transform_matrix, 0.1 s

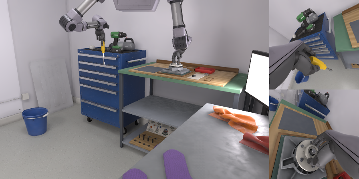R 414 -269 945, 0 0 -100, 84 54 0, 45, tips 15 17 124, 23 77 125, 5 77 125, -12 43 56, -28 40 51. L 321 361 1088, 0 0 -100, -98 -17 0, 20, tips 15 -28 124, 22 -63 125, 5 -62 125, -12 -43 56, -28 -40 50. Base. Camera -1446 -301 1243, 94 20 -29, 21 -98 1
right matrix: -0.539 0.843 0.001 0.414 0.843 0.539 0.001 -0.269 0.000 0.002 -1.000 0.945; gripper: 0.045; thumb: 0.015 0.017 0.124; index: 0.023 0.077 0.125; middle: 0.005 0.077 0.125; ring: -0.012 0.043 0.056; little: -0.028 0.040 0.051
left matrix: 0.175 -0.985 -0.001 0.321 -0.985 -0.175 0.000 0.361 0.000 0.001 -1.000 1.088; gripper: 0.020; thumb: 0.015 -0.028 0.124; index: 0.022 -0.063 0.125; middle: 0.005 -0.062 0.125; ring: -0.012 -0.043 0.056; little: -0.028 -0.040 0.050
base: 0.000 0.000 0.000

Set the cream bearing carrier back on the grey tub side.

right matrix: -0.539 0.842 0.002 0.414 0.842 0.539 0.001 -0.269 -0.001 0.002 -1.000 0.940; gripper: 0.030; thumb: 0.019 0.058 0.109; index: 0.021 0.056 0.120; middle: 0.005 0.056 0.118
left gripper: 0.006; thumb: 0.021 -0.066 0.107; index: 0.020 -0.041 0.116; middle: 0.005 -0.046 0.117
